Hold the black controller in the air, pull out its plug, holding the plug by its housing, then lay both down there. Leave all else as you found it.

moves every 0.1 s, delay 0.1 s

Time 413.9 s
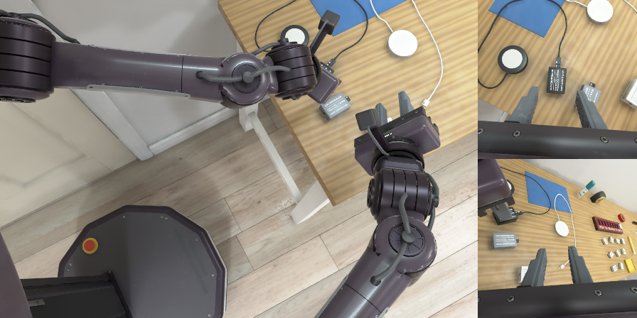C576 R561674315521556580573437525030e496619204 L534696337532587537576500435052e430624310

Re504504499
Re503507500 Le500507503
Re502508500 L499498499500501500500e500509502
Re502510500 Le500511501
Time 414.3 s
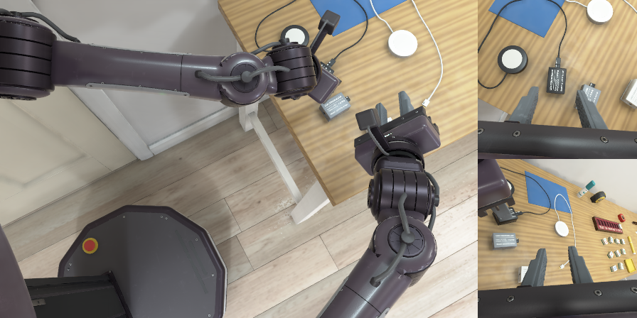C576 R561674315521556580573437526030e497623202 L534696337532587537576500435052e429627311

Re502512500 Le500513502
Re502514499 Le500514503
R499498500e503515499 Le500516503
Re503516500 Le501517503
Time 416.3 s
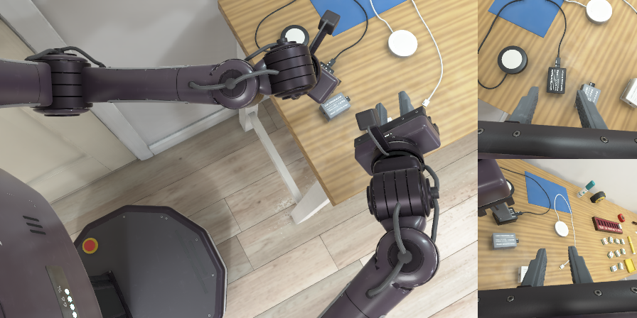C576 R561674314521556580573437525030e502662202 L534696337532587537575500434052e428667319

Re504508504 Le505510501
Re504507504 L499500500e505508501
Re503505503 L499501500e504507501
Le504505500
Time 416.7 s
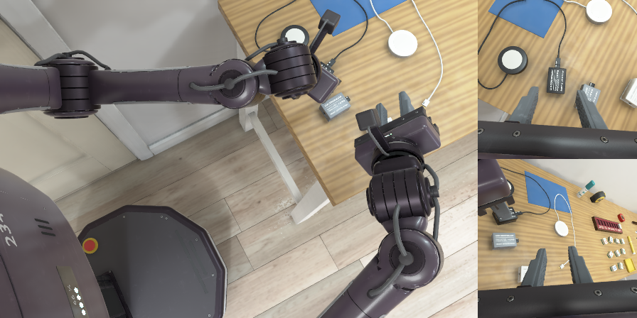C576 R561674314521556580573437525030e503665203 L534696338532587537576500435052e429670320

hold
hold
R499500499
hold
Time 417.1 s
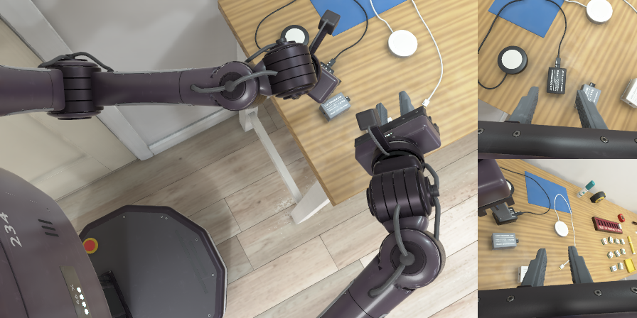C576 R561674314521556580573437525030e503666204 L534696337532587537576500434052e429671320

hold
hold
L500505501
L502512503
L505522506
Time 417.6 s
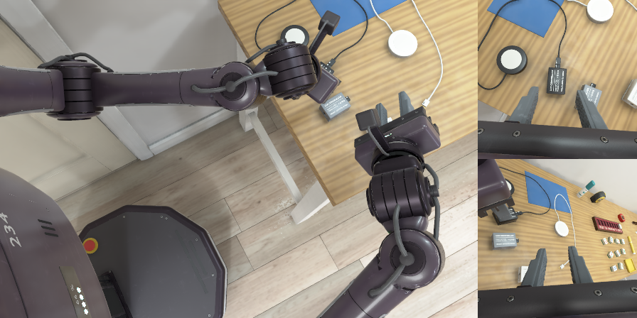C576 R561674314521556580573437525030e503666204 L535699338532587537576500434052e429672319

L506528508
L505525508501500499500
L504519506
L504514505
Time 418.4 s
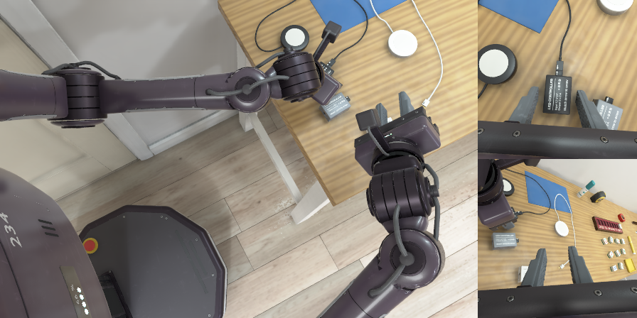C576 R561674314521556580573437525030e503666204 L539713343532587538576500435052e431672317

L499499500500500500460
L499500500500500500460
L499500499500500500460
L499499499500500500460
L499499499500500500465
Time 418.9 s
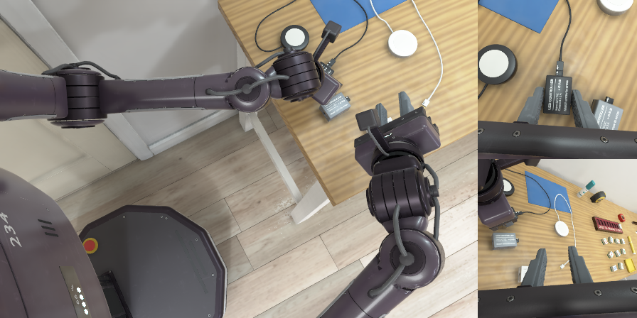C576 R561674314521556580573437525030e503666204 L539713343532587538576500435034e431672316

hold
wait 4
L500492500
L501485500501501499500
L504480502502505499500
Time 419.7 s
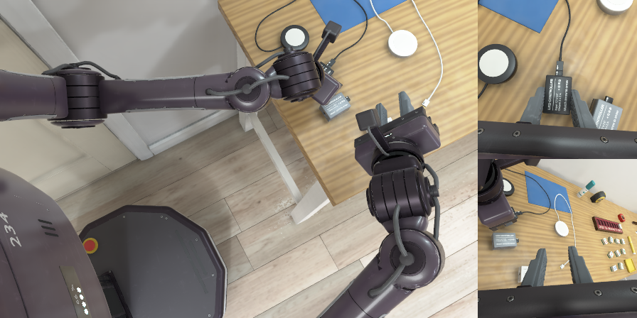C576 R561674314521556580573437525030e503666204 L539710343533587538575500434034e431672317

L508479503504510499500
L512482504505514498500
L514489505506516497500
L514492505507517497500
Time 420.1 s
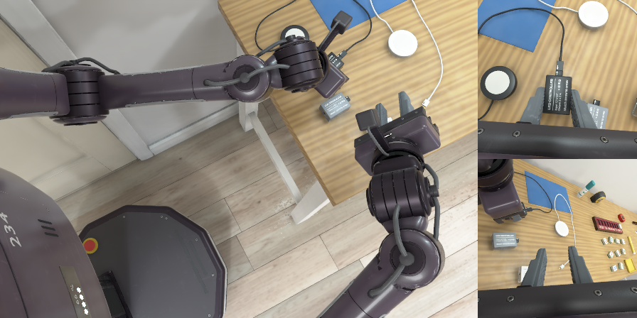C576 R561674314521556580573437525030e503666204 L542704344539584537566502425034e431672317

L513493504507516497500
L512493504506516497500
L512494503506517497500
L512494503506517497500
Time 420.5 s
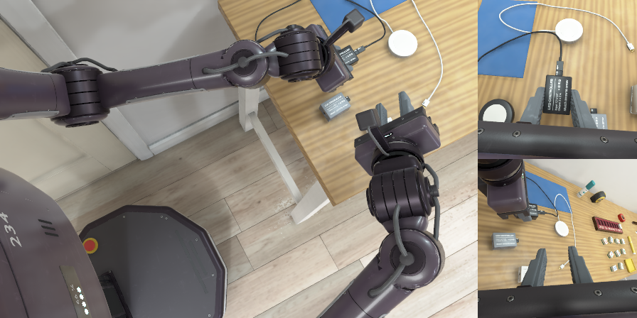C576 R561674314521556580573437525030e503666204 L549700347553578533542509410034e431672317

L511494502506516497500
L511493502506516497500
L510494502507517497500
L509494502507517497500
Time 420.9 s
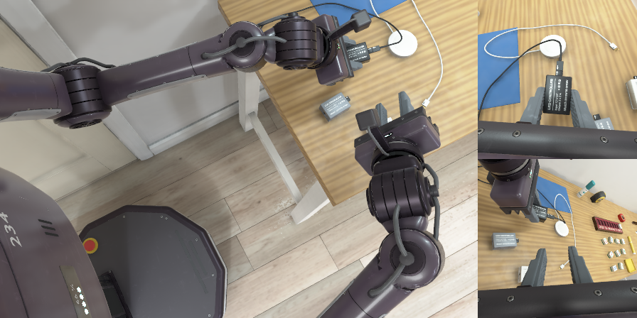C576 R561674314521556580573437525030e503666204 L555698348564573525519517403034e432671318

L509494502506516497500
L509494501506516497500
L508495501506517497500
L507495501506517497500
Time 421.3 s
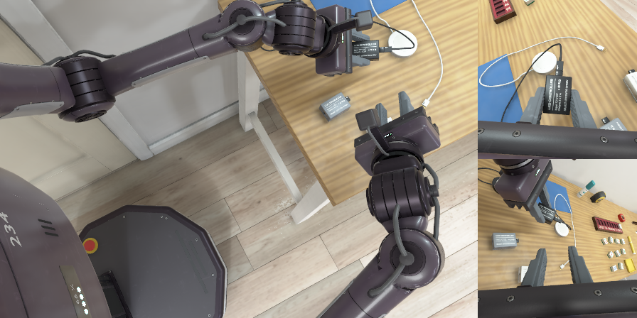C576 R561674315521556580573437525030e503666204 L559696349572568515494526404034e434669321

L506495500506516497500
L506495500507516498500
L505496500507517498500
L505496499506517497500
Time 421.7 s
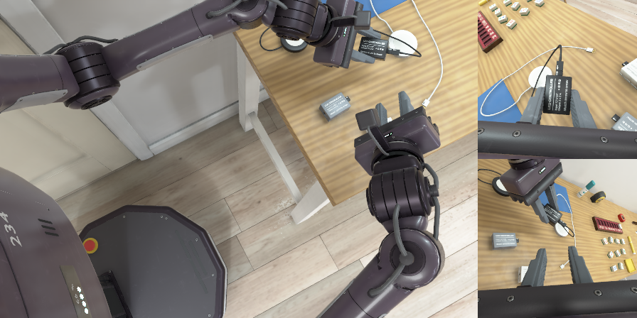C576 R561674315521556580573437525030e503666204 L562695349576565504475535410034e436667325

L504496499506516497500
L503496499506516497500
L503497499506517497500
L503497499507517498500
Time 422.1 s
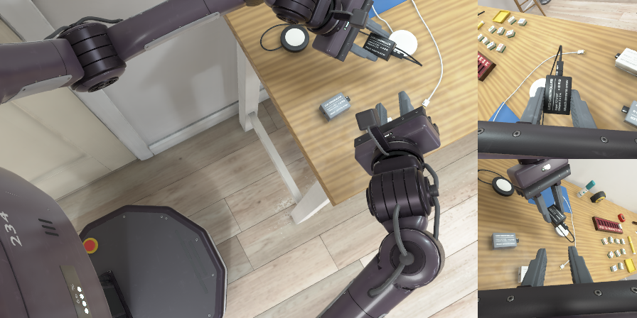C576 R561674315521556580573437525030e503666204 L565693349578561488453546425034e440660332

R500500500 L503497498507516498500
R501502504 L502497497506517497500
R501506509e497501512 L500498498506517497500
R503510516e492501521 L499498498506516498500
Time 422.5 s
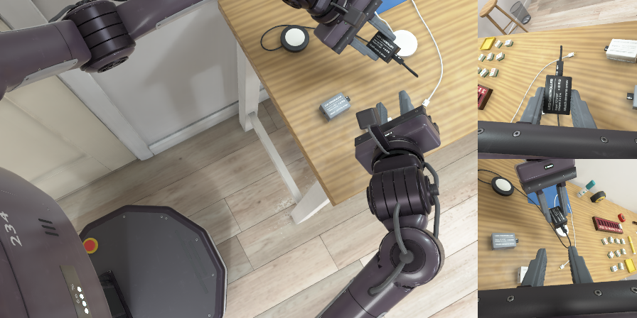C576 R562675315521556580573437525030e503666204 L566693349576560476439553442034e444655336

R505514522e492499526 L499498498506516498500
R505515525e498494523 L499498498506516497500
R505516524 L499498497506514498500
R504511518501501500500 L499497497505510498500
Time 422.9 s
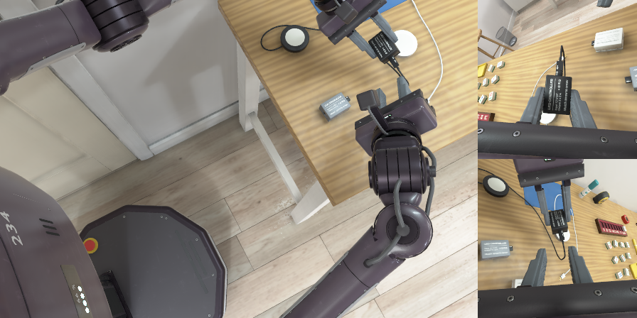C576 R564682327520557580573437526030e501664215 L566693349570560462429561466034e453643340

R503507510 L499498497503506499500
R501503504 L498499497501503500500
hold
hold
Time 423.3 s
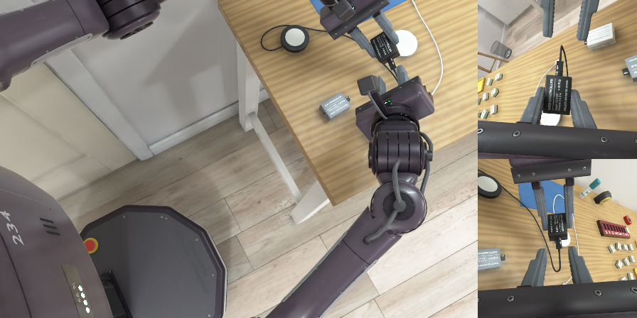C576 R565685331521556580574437525030e501663217 L566693349567561458427563475034e456639340

hold
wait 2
L497498497
R500498498 L497497496
hold
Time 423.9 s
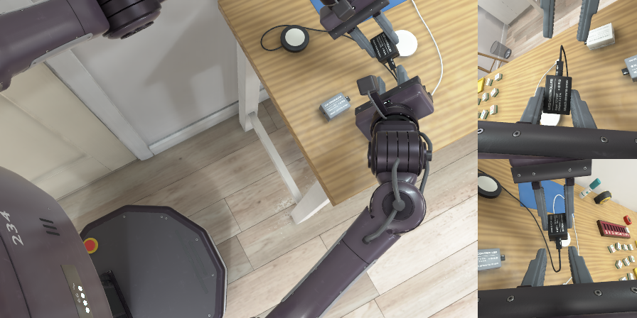C576 R565685331521556580574437525030e501663217 L566693348567561458427563474034e455640340

L498498497
hold
hold
R500503504
R502506510
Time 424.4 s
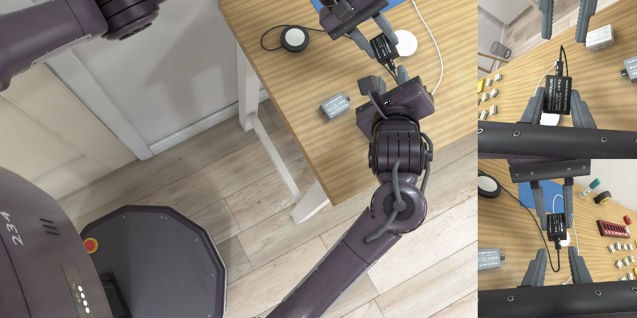C576 R566685331521556580574437525030e502663218 L566692348567561458427563474034e455640340

R503507513499500499500
R503508512
R502507510
R501505507
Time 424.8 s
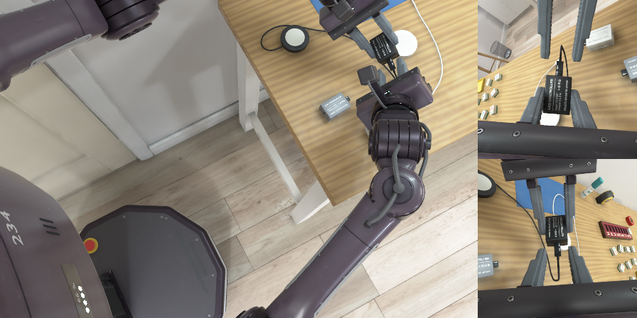C576 R567689337521557580573437526030e503660222 L566692348567561458427563474034e455640340

R501501503
hold
hold
R499499498500500500470
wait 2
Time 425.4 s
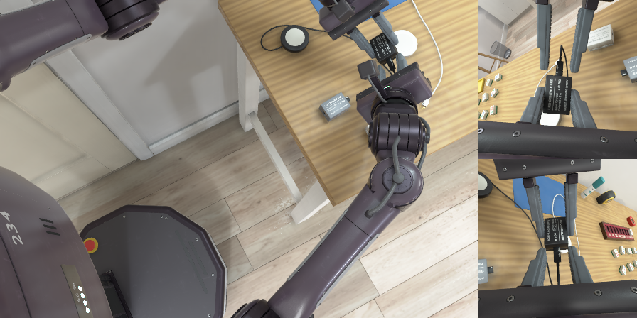C576 R567690339521557579573437526030e504659224 L566692348567561458427563474034e455640340

hold
hold
hold
hold
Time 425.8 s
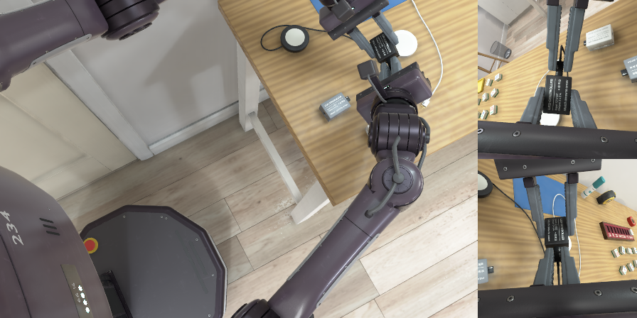C576 R568690339521557579573437526009e504659224 L566692348567561458427563474034e455640340

hold
R500499496
R500499493
R501498491
R502498489
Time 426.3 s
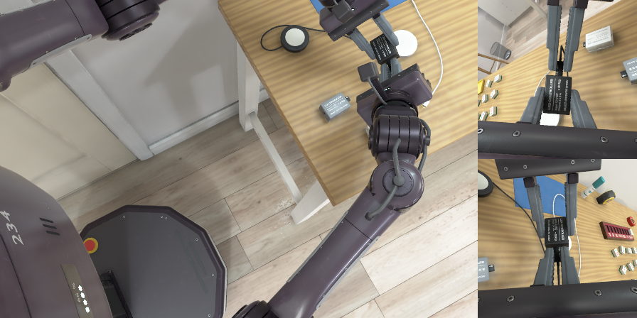C576 R568690338521557580573437526009e503659223 L566692347567561457427563475034e456640340

R503498487
R502498488
R500497493
hold
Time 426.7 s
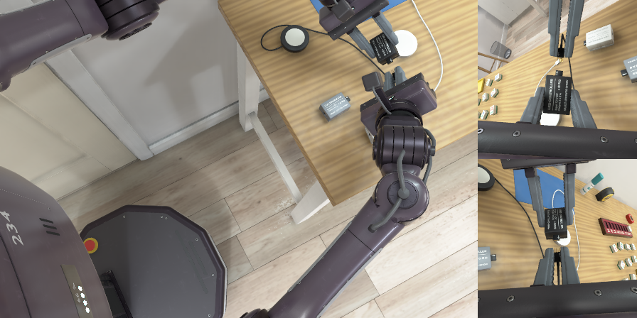C576 R569689334521557579573437526009e503661220 L566692348567561458427563474034e455640340

hold
hold
R499500499500500501500 L497499498500498501500
R499500499500501502500 L496499497498496502500
R499501499500502503500 L494501497496492503500
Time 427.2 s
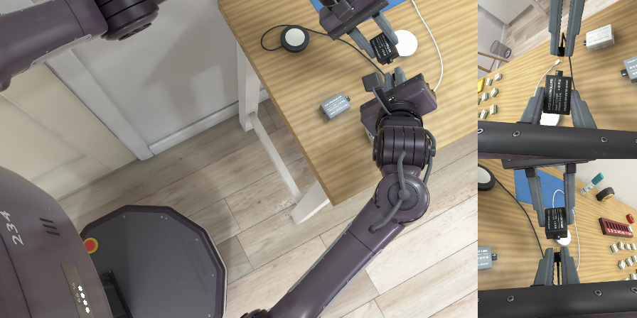C576 R569690334521557579574438526009e503661220 L566693348567562459426562473034e454642340

R498503499500503505500 L493501498495488504500
R498505500499504507500 L492502498495486506500
R497506500499504508500 L492502498494486506500
R498505500499505509500 L491503498494486506500
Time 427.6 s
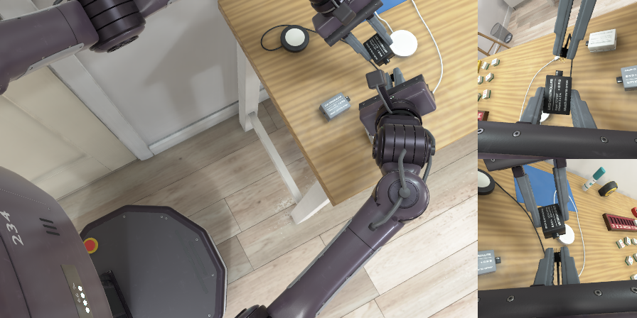C576 R568691334520559578579443523009e503660222 L563694348569564466428555457034e448649339

R498506500499505510500 L490503499494485506500
R498505501499505509500 L489503499494485506500
R497506500499505509500 L488503498494485506500e492513490
R497506500499505509500 L489503497494485506500
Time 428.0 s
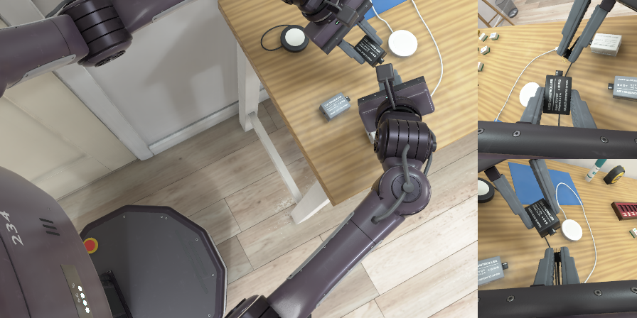C576 R567695335516564575589457517009e502658226 L559696348570568477437542435034e440658335

R497506500499505509500 L489504497494485506500
R497506501499505510500 L489504497494486506500
R497505501499505510500 L488504498494486507500
R497506500499505509500 L487504498494485507500
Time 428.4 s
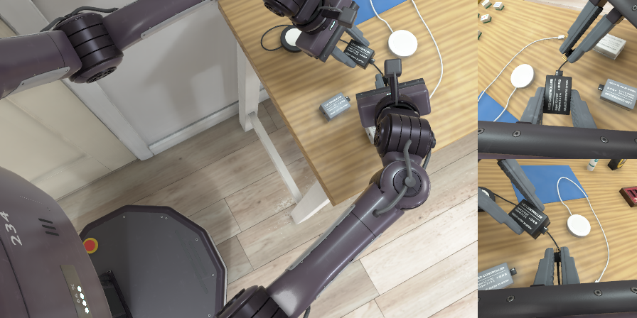C576 R567698336513566574595470511009e502656229 L555697347568572485449531420034e437662333

R497506500499505509500 L487504498494485506500
R497505500499505509500 L487505497494485506500
R497505500499505510500e509487507 L487504497494485506500
R497506500499505510500 L487505497495486507500
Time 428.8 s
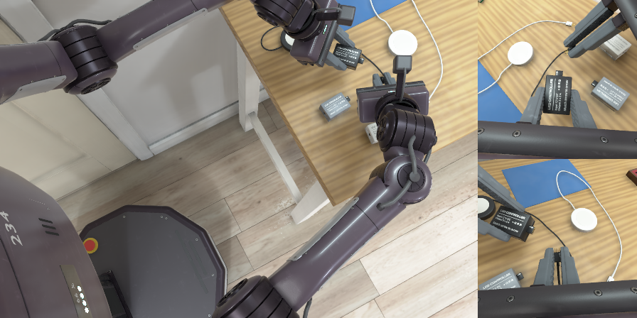C576 R565701337508570571599486503009e503652232 L548700347562578494469517406034e434666328

R497507500499505509500 L487505498495486507500
R497510500499504507500 L486504497494485506500
R497513499499503505500 L486505497494485506500
R498513499 L487509497494486506500
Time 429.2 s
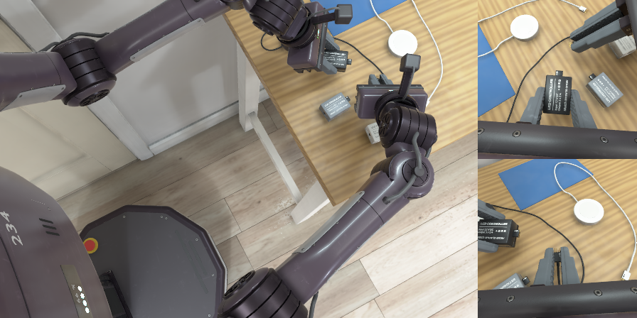C576 R565706338504572570600498496009e505649235 L542702346555583500490507401034e433669324

R499512498 L489512497495489505500
R500509498500500500500 L493515498498494503500
R499506498 L497517498
R498504498 L499514499500499500500
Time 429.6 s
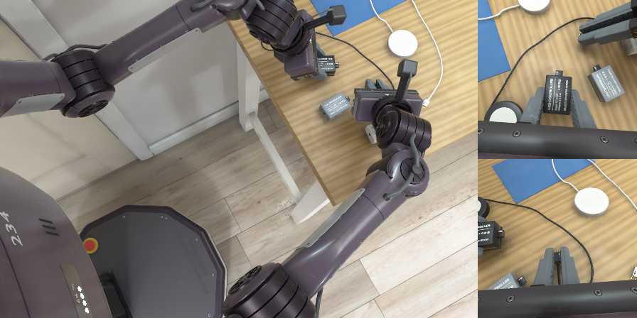C576 R565711338503572570600500496009e507646236 L539708346550587502503501400034e432670322

R497504497e501496503 L499510499
Re500498502
hold
L500499499
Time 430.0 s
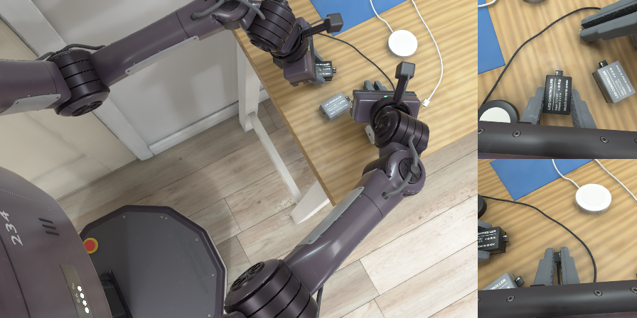C576 R565713338503572570600500496009e507645237 L539713346550587503504500400034e430670322

hold
hold
hold
R498498496 L500499499
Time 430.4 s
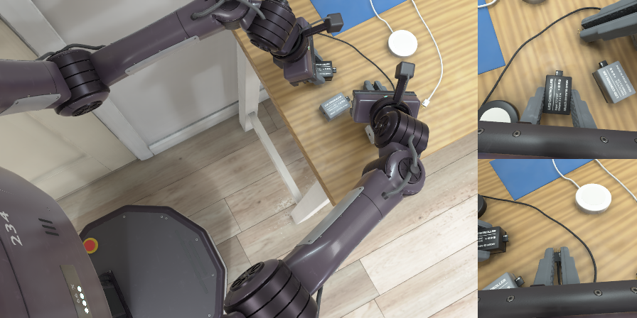C576 R565713338503572570600500496009e507645237 L539713346550587503504501400034e430670322

R497498495 L501500500
hold
hold
hold
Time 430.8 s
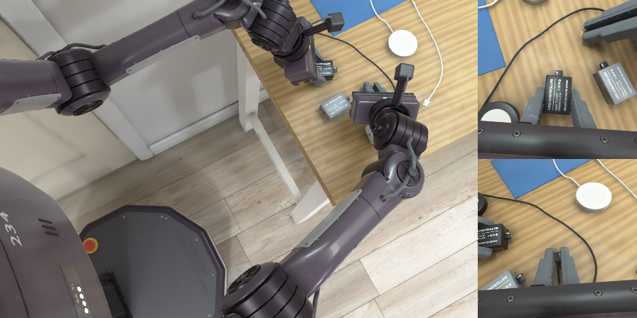C576 R564713338503572569600500496009e506647236 L539713346550587502504500400034e431670322

R499498498500500500515 L499500498500500500520
hold
R498498498
hold
hold
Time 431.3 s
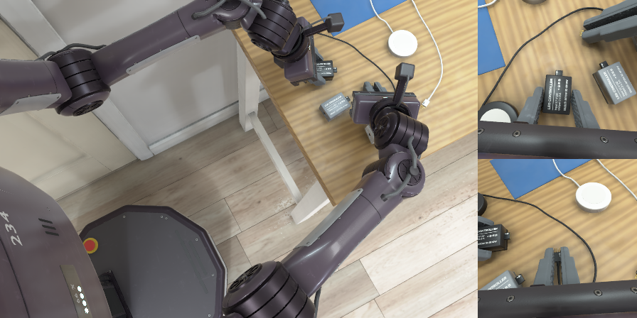C576 R565713338503572569600500496009e506646236 L539713346549587502504500400053e430670322

hold
hold
hold
L500498499e502496506
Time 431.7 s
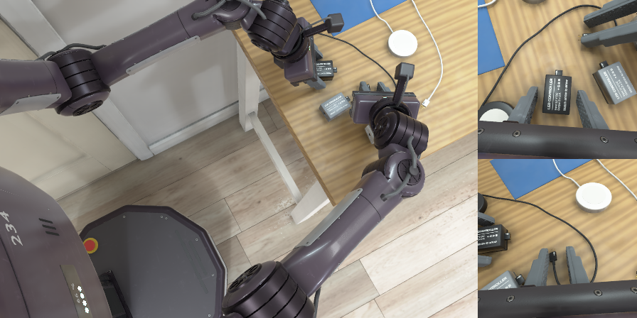C576 R565713338503572569600500496024e506646236 L539713346550587502504500400054e430670322

Le500492517
Le499488524
Le499485526
Le499483525
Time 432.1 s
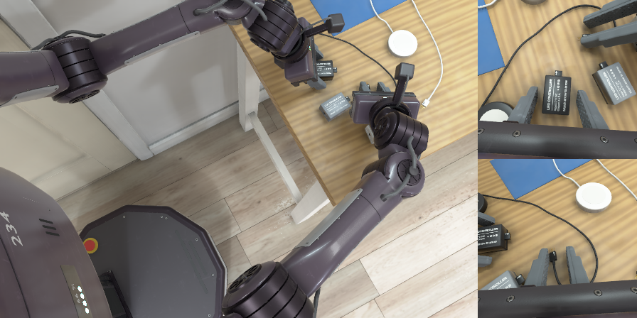C576 R565713338503572569600500496024e506647236 L539713346550587503504501400054e429668328

Le500483524
Le501482523
L499499498500501500500e502481521
Le503480520
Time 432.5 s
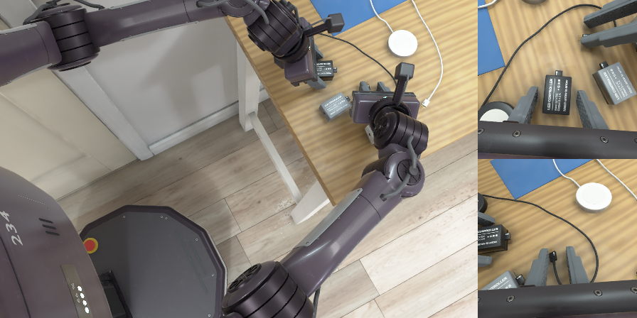C576 R564713338503572569600500496024e506646236 L539713346550587503504501400054e428658341

Le504480518
Le505480517
Le505478516
R497499500 L498503497
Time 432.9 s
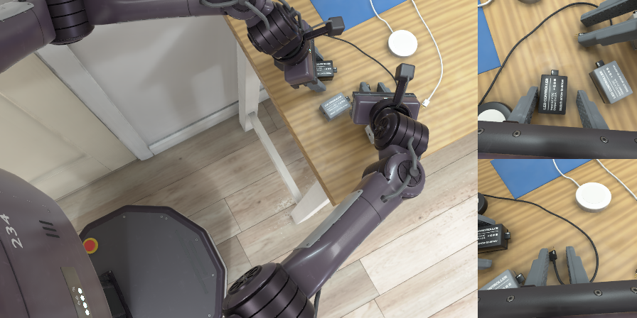C576 R565713337503572570600500495024e506646236 L539712345550587503504501400054e428653346

R497498500
hold
hold
hold
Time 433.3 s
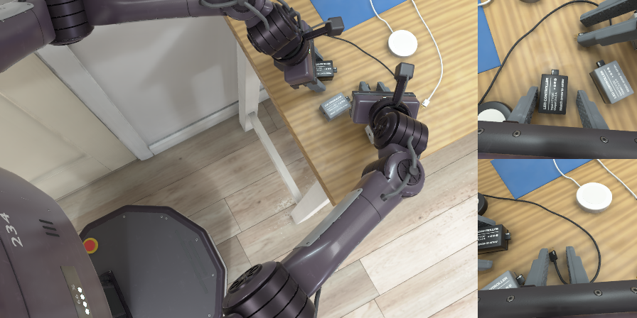C576 R564713338503572569600500496024e506646236 L539713345550587502504501400054e428654346

hold
Le504506494
L500499499e504513486
Le504517481
